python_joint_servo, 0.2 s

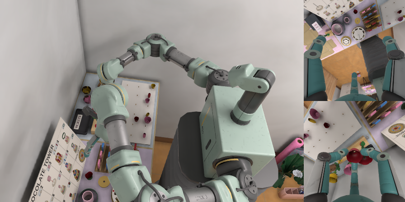R joints 82 48 -86 98 118 -107 66, 512 -273 236, 0 0 -100, 95 31 0, 35, tips 0 -25 147, 22 13 146, -22 13 146. L joints 123 26 -94 96 -100 120 -60, 446 99 519, 0 0 -100, 0 -100 0, 142, tips 0 82 147, 71 -41 147, -71 -41 147. Torso joints 498. Base. Camera 381 515 1291, -6 -62 -78, -99 -4 11
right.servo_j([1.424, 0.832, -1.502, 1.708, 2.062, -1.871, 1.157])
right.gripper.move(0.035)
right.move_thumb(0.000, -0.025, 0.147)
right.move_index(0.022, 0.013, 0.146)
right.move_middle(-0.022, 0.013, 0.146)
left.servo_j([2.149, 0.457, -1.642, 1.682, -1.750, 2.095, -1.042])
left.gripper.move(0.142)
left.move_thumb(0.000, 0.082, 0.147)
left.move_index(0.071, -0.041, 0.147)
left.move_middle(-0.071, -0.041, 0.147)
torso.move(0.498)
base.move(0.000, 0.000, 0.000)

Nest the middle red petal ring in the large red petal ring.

right.servo_j([1.486, 0.750, -1.506, 1.531, 2.120, -1.913, 1.156])
right.gripper.move(0.020)
right.move_thumb(0.000, -0.021, 0.146)
right.move_index(0.018, 0.009, 0.145)
right.move_middle(-0.017, 0.010, 0.145)
left.servo_j([2.149, 0.457, -1.641, 1.683, -1.749, 2.095, -1.041])
